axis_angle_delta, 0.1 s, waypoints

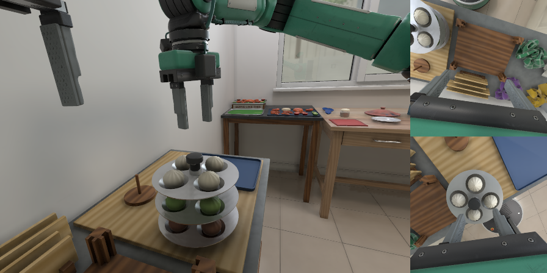R 570 -47 1082, 0 0 -100, -46 -89 0, 56. L 638 206 1152, 0 0 -100, 0 100 0, 110. Base. Camera 449 302 1164, 27 -91 -31, -96 -27 -5

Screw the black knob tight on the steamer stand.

right position: -1.3 -2.7 3.6; rotation: -0.03 0.09 1.00 0.8
left position: 0.0 -0.1 0.0; rotation: 0.95 -0.31 -0.10 0.1
base: 0.0 0.0 0.0
